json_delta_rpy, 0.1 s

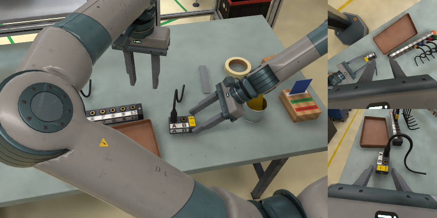R 496 194 38, 11 70 -71, 99 -17 -1, 68. L 504 353 264, 0 0 -100, 43 90 0, 50. Camera -13 423 811, 60 -14 -79, -24 -97 -1

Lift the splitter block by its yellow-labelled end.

{"right": {"position": {"x": 0.4, "y": 2.1, "z": -2.1}}, "left": {"position": {"x": -0.1, "y": 0.1, "z": 0.0}}}
